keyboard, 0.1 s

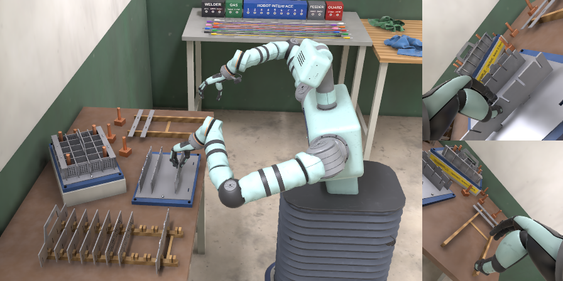R -2 937 1879, -14 99 1, -99 -14 7, 52, tips 13 7 105, 18 72 105, 3 72 105. L -115 1036 1527, -13 99 -2, 99 13 -9, 0, tips 13 -33 104, 17 -44 105, 4 -44 105. Base. Camera 1105, 0 52 85, 100 0 0

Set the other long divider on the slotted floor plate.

R> x1 L> f2
